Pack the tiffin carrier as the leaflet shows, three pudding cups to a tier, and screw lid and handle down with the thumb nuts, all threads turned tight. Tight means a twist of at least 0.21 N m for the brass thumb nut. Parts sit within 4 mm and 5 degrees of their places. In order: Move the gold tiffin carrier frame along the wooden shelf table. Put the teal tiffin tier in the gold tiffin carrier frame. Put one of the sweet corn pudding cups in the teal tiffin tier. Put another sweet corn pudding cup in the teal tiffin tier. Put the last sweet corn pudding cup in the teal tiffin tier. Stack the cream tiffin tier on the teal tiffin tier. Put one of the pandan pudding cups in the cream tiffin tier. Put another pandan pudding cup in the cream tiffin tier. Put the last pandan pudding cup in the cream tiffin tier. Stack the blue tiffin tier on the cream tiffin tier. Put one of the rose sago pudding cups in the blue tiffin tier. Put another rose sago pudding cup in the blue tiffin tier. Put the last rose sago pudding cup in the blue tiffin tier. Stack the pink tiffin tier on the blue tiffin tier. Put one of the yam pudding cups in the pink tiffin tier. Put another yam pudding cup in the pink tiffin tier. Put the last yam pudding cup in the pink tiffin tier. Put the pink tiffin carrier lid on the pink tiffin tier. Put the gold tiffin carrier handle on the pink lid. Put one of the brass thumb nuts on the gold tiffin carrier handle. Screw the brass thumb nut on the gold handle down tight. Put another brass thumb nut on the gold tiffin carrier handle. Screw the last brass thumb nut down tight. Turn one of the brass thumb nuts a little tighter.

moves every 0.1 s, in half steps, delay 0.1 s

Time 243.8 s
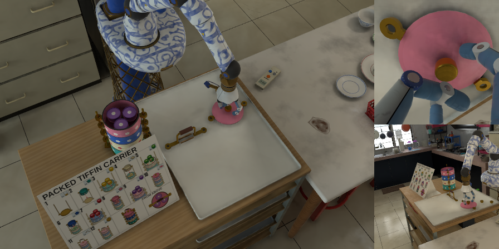C557 R540844497500600500583500556056t500529602i535519647m465519647e495720528

Ri491496500m509496500
R500500500i491495501m509496501
Ri491495501m509495501
Ri490494500m509495500
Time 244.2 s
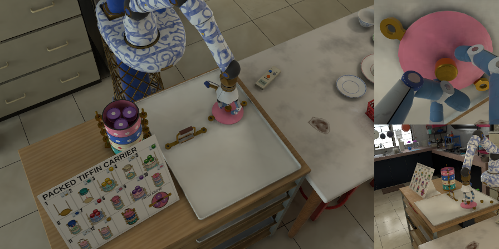C557 R540844497500600500583500556045t500529602i527516648m473516648e495720528

Ri491495499m509495499
hold
Rm505497499
Ri495498498m507496498
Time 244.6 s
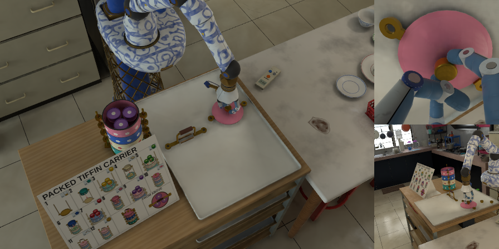C557 R540844497500600500583500556035t500529602i521511648m479512647e495720528

Ri492497497m509496497
Ri490497496m511496496
Ri487497495m512497496
Ri485498494m513498495
R500496500i483498494m514499495
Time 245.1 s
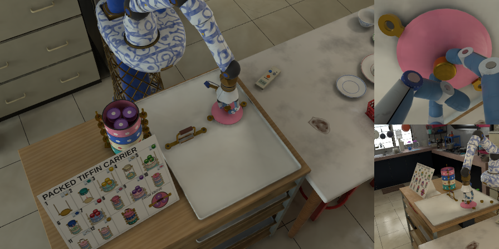C557 R540844497500600500583500556033t500529602i520510647m481509647e495720528

R500476500
R494450498
R477424491500502500500
R457406483500504500500
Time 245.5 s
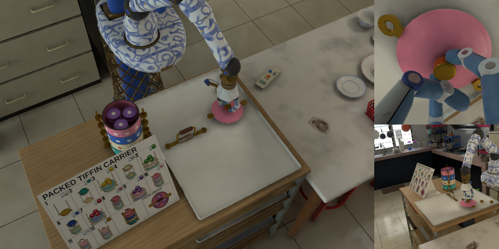C557 R539837497500600500583500556032t500529602i520510647m480510647e490714531

R436406477500508500500
R420412473502510501500
R413420469502510501500
R409424468501510502500
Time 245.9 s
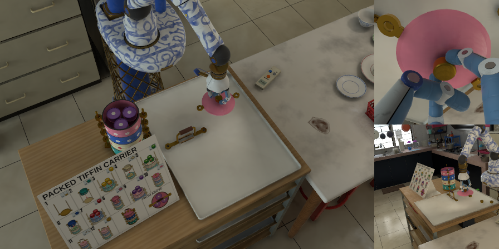C557 R525817491501600500586500551032t500529602i520510647m480510647e476702537

R408426467501512502500
R406428466500512500500
R404430464500510500500
R402432465501510502500
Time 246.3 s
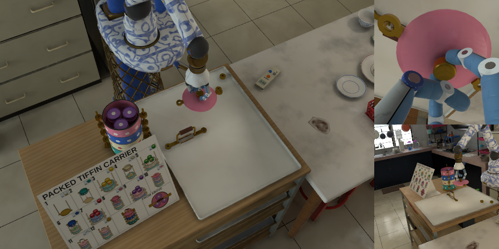C557 R504801484501600499590499543032t500529602i520510647m480510647e463696544

R402434465501512502500
R400434463502512501500
R398438462500512500500
R397444462499512502500
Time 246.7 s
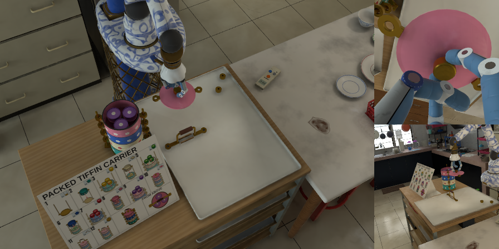C557 R483787476501600500593499536032t500529602i520510647m480510647e456693548

R395454459501512502500
R394462457501512502500
R392474454499512502500
R391482454500512500500
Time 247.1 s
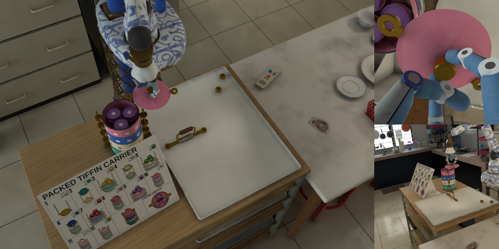C557 R460777467500600500596500527032t500529602i520510647m480510647e451694545

R392496454500512500500
R402512457499510502500
R435526473499508502500
R472534488
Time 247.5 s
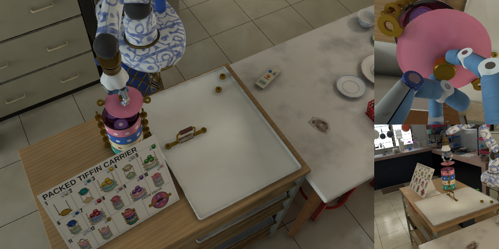C557 R438778458501600501598499519032t500529602i520510647m480510647e446698536

R492524498
R500508500498500501500
hold
hold
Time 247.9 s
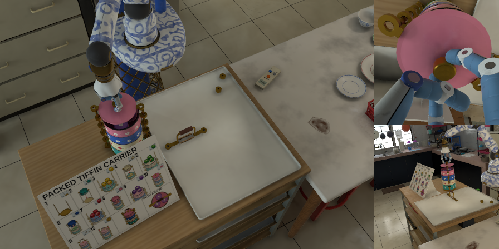C557 R436782457500600500598500518032t500529602i520510647m480510647e446698535

R504506499499496498500
R506514500497494495500
R504520501
R502524501
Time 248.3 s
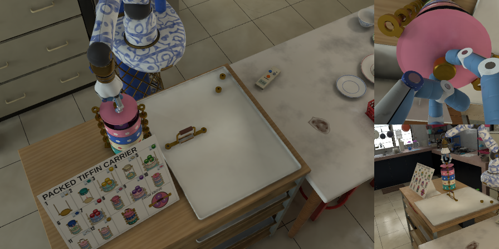C557 R436784457502600499598498521032t500529602i520510647m480510647e446698535

R500524500
R500522500
R502520501
R502516501
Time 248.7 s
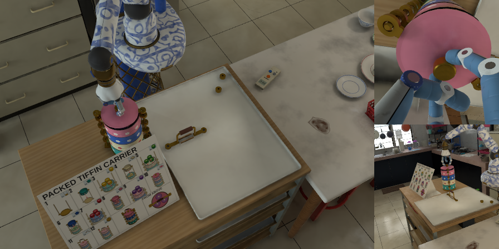C557 R437790457502600499598498521032t500529602i520510647m480510647e446699534

R500508500
R500502500
hold
hold
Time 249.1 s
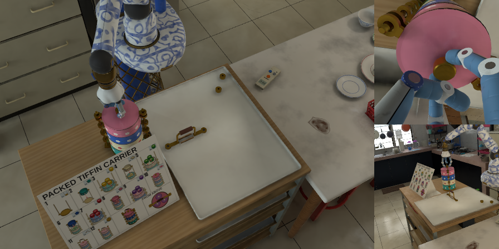C557 R437792457502600499598498521032t500529602i520510647m480510647e446699533

Ri509505500m491505500
Ri507504499m493504499
Ri507504498m493504498
Ri509505499m491505499
Ri505504500m495504500
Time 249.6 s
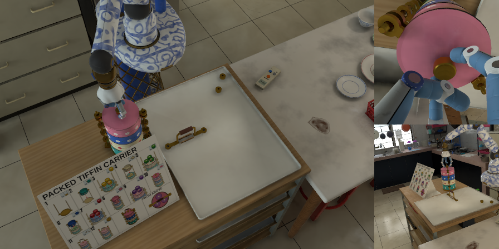C557 R437792457502600499598498521042t500529602i526514646m474513646e446699533

Ri503502501m498503501
Ri500501501
Ri499500501
hold
hold
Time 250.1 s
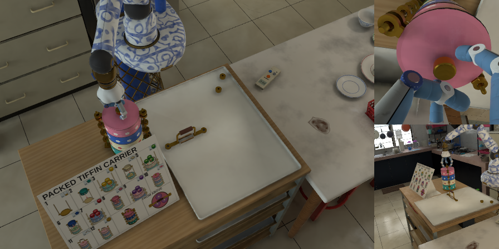C557 R437792457502600499598498521049t500529602i530517647m470517647e446699533

R500480500t500477520i496498489m504498489
R504458501500502500500t500448530i501501489m499500489
R529450508500516500500t500443531i505503496m495503496
R558458515502534501500t500454522i509505504m491505504
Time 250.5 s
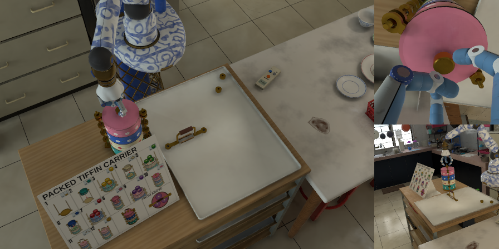C557 R438786457502600498598498518029t500496627i527516637m473516637e447698536

R584484518502548501500t500475511m493504506
R597514518502558501500
R599536516500560500500t500496501
R600548514501560498500
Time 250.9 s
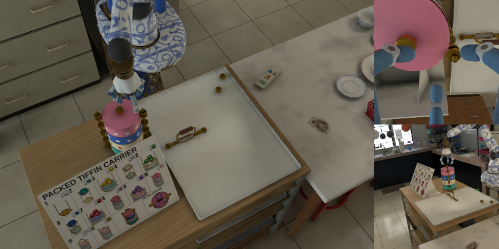C557 R457785461501600498598499480064t500461642i535520643m464521643e454696540

R599558512502558499500e546512486
R593564508502554501500
R589570503500552500500t500498501
R584574499501550498500
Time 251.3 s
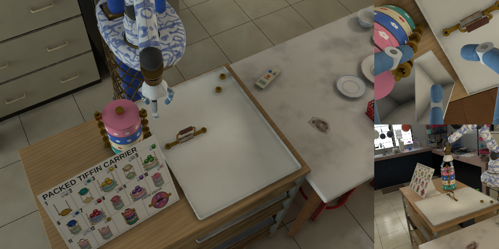C557 R478798463499600499581500441065t500460643i535520643m464521643e464700535

R580578496501546498500
R577580493501544498500
R566584494501538498500
R551582496499528498500
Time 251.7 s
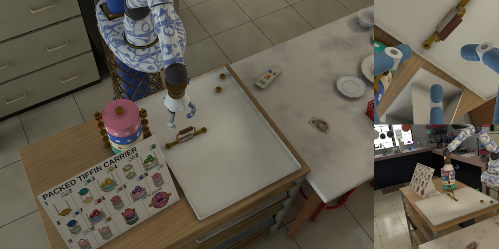C557 R495816462500600500556501417066t500459644i535520643m464521643e476709526

R528568498498516499500
R509546498498506499500
R501524498
hold
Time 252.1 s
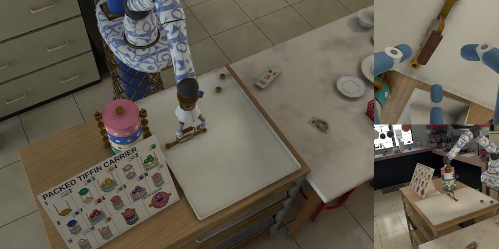C557 R501829462499600500547500412066t500459644i535520643m464521643e480715522

hold
hold
Rt500496503i494497503m506496503
hold
Ri494496503m506496503
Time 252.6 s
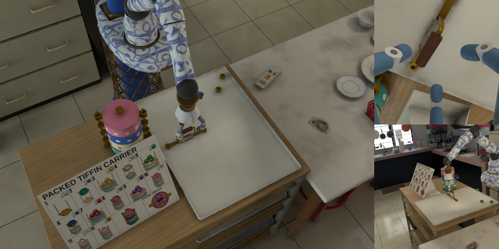C557 R501829462500600500547500412065t500456645i533519644m466519645e480715522

Ri494496503m507497503
Ri494496502m507497502
Ri493496502m507497502
Ri493496502m507496502
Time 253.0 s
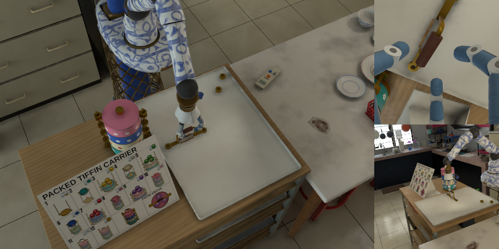C557 R501829462500600500547500412055t500455646i526515648m474515648e480715522

Ri493496501m507495501
Ri491495500m509494499
Ri490494498m511493497
Ri489494497m511494497
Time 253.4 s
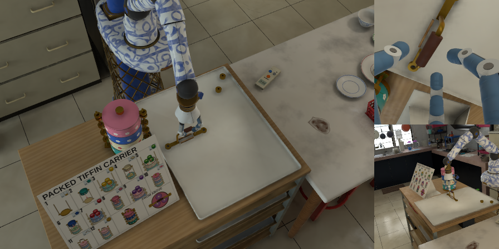C557 R501829462500600500547500412041t500455646i518510649m482510649e480715522

hold
R500502500m504498499
R498516499
R494530498i499500500
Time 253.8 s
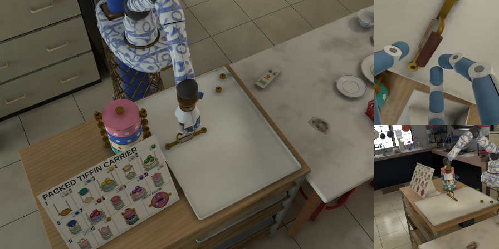C557 R501830462500600500547500412028t500455647i509505646m491505647e480715522

R493534502
R494530507
R498518506
hold
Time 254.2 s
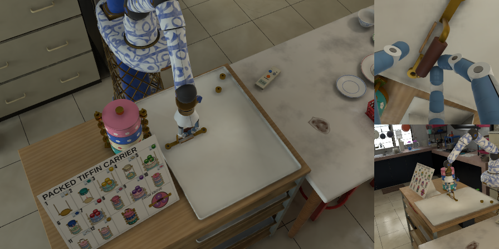C557 R499837463500600500547500412028t500455647i508505647m491505647e481718519

hold
hold
Rt500507501
Rt500505502
Rt500505502
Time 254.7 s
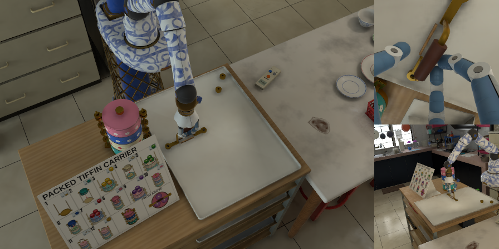C557 R499837463500600500547500412025t500459648i508505647m491505647e481718519

Rt500507501
Rt500509500
Rt500509500
Rt500509499
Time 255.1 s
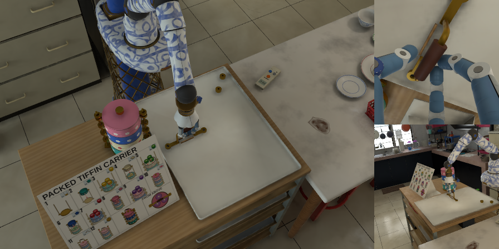C557 R499837463500600500547500412019t500468648i508505647m491505647e481718519

Rt500509499
Rt500509499
Rt500509498
Rt500510498i500499500m500499500
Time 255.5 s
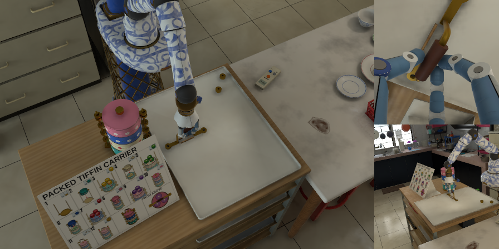C557 R499837463500600500547500412014t500476648i508506647m491506647e481718519

Rt500511497i501497500m500497500
R500496500t500512496i501495500m500495499
R500478500t500514494i501493499m501493498
R498456499i499492498m501491497
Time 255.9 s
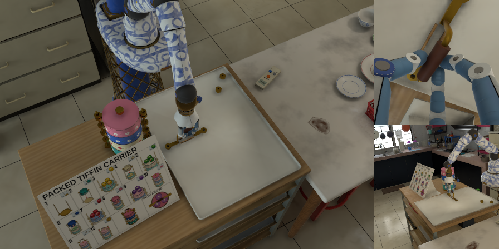C557 R499836463500600500547500412014t500478648i509507648m491507648e481718520

R490428497i498491497m502491497
R483404493502502501500
R474392490
R467392486500502500500
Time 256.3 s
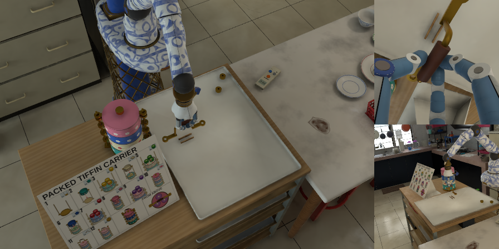C557 R496816461500600500546500411013t500479648i508507647m491507647e475708527

R463392483
R459394482502502501500
R456394481
R451398482502504501500
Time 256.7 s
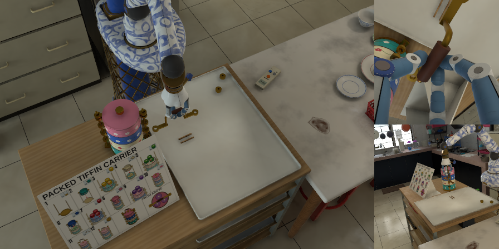C557 R488792457500600500545500411013t500479648i508507647m491507647e468702532

R439406487500508500500
R428416490500514500500
R412432495502520501500
R401450498502524501500
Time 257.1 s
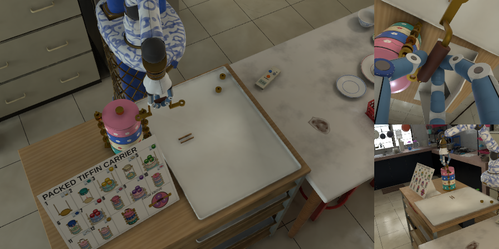C557 R472774455501600500536500407013t500479648i508507647m491507647e462699536

R393464502502528501500
R390476506500528500500
R393494504499528502500
R403508503501526502500
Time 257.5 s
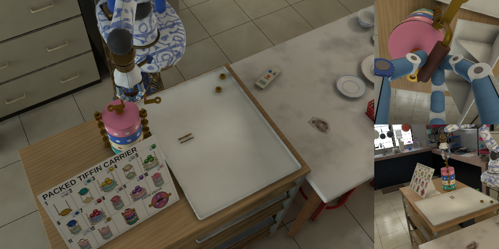C557 R448769456501600500516500401013t500479648i508507647m491507647e455698537

R437524503502518501500
R470530502500508500500
R492520500499502502500
R498506499
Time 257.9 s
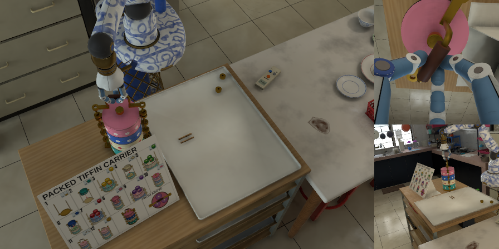C557 R439774456500600500507500400013t500479648i508507647m491507647e453698535

hold
hold
R502508499496500499500
R501518496492500498500
R501522498e505498504
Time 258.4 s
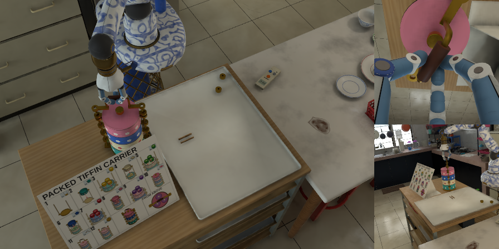C557 R439775456501600498507498400013t500479648i508507647m491507647e453698536

R500520500e507502498
R500520500e503502497
R500518500e501502496
R500510500e501502498
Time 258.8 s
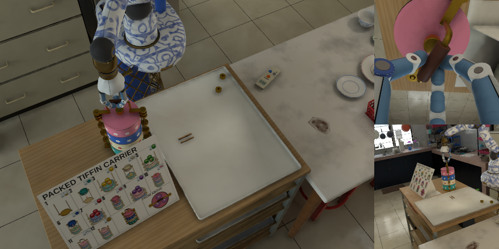C557 R439780456501600497507497400013t500479648i508507647m491507647e454698535

hold
hold
hold
Rt500495499i504502500m496502500
hold
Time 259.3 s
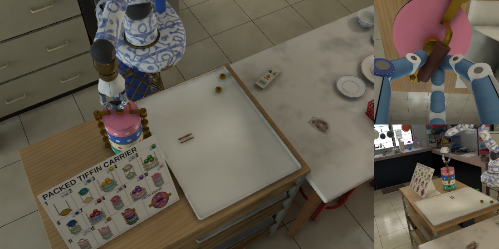C557 R439781455501600497507497400013t500479648i508507647m491507647e454698535

hold
Rt500495499i504502500m496502500
Rt500493500i504502500m496502500
Rt500492500i504501499m496501499
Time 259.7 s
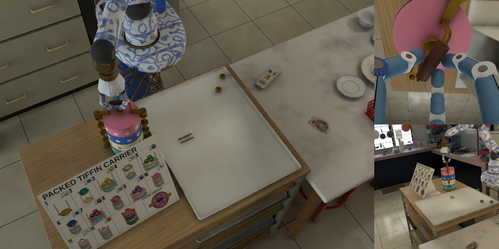C557 R439781455501600497507497400024t500472646i513509647m487509647e454698535

Ri504501499m496501499
Rt500498500i504501499m496501499
Ri505502500m495502500
Ri505502500m495502500
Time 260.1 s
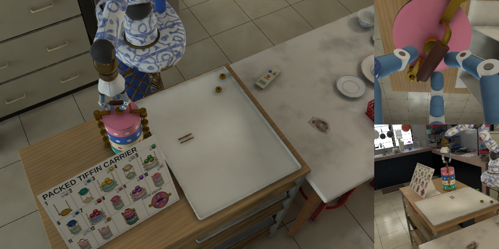C557 R439781455501600497507497400034t500466647i517511646m483511646e454698535

Ri506503501m494503501
Ri505503501
R500496500t500493497i515508497m486508497
R499478502t500497492i508505490m492505490
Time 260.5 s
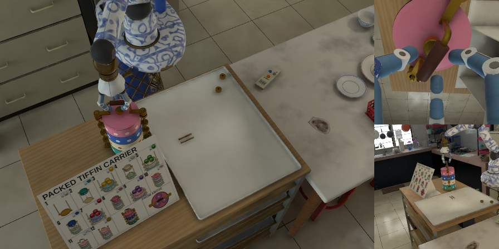C557 R439781455501600497507497400043t500466647i524514647m477514647e454698535

R505458506t500502488i502501486m497501486
R529456523500498500500t500507491i500500496m499500496
R556468543500496500500t500505499i499499501m501499501
R576498560502494501500t500496503i500500497m501500497
